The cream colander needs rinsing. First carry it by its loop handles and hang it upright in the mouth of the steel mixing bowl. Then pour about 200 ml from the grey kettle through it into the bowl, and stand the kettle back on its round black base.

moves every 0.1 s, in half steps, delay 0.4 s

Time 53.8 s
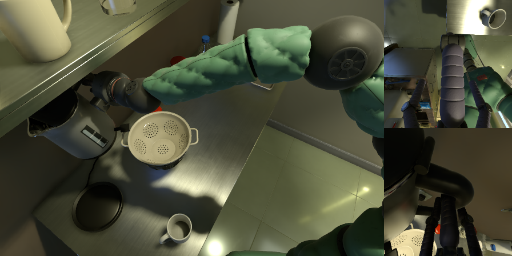C555 R427605357424536555487409540033e555546312 L476608221500600500504500600102e552530179

R507604442483508507500
R519616460483508505500
R526620467483508505500
R529622470483506505500
R529618472485506507500
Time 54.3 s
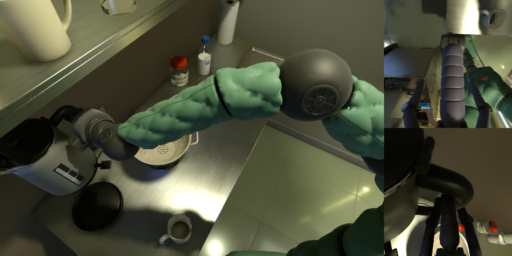C555 R420616337426538556494413550033e544553302 L476608221500600500504500600102e552530179

R528614474485506505500
R525602479
R517584484491502504500
R512564490
R507542495493500503500
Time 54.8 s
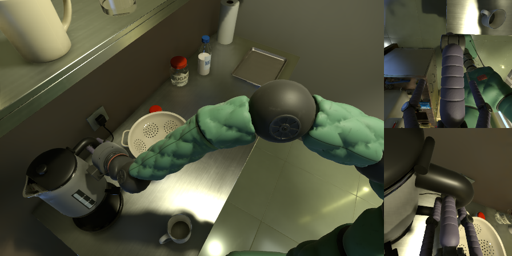C555 R424643330429540557500418557033e537564300 L476608221500600500504500600102e552530179

R504520497
R504506497
hold
hold
hold
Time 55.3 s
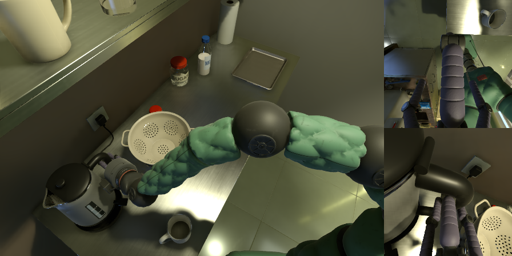C555 R427664328430542558502420560033e533576300 L476608221500600500504500600102e552530179

R503478495495502505500
R503462495
R501434496
R499408496
R497384496
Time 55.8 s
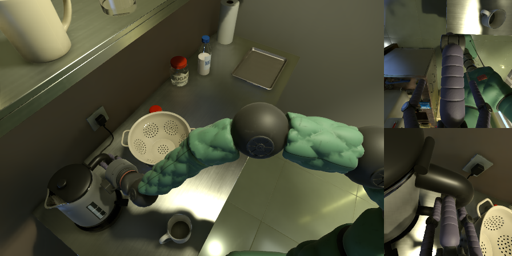C555 R427665328430542557501420560033e532577300 L476608221500600500504500600102e552530179

R497364496
R499358496
R504358499495500505500
R518366509495498505500
R535378522
